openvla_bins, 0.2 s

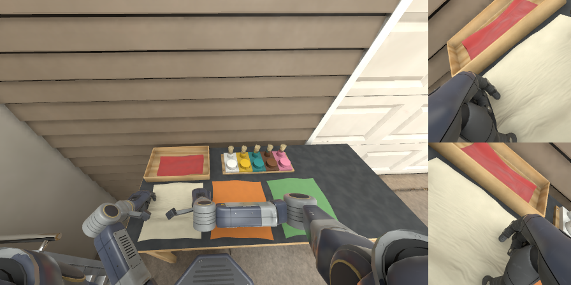R -76 281 637, -9 72 69, -14 -70 70, 41, tips 15 8 124, 15 85 125, 6 43 74, -10 41 66, -21 39 60. L -278 287 630, 8 71 70, -7 70 -71, 40, tips 15 -9 125, 15 -85 125, 7 -43 74, -10 -40 66, -21 -39 60. Base. Camera 672, 0 -70 -72

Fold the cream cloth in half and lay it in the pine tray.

128 130 130 128 128 128 108 128 128 128 128 128 128 128 128 128 128 128 128 128 128 128 128 127 128 128 128 128 105 128 128 128 128 128 128 128 128 128 128 128 128 128 128 128 128 128 128
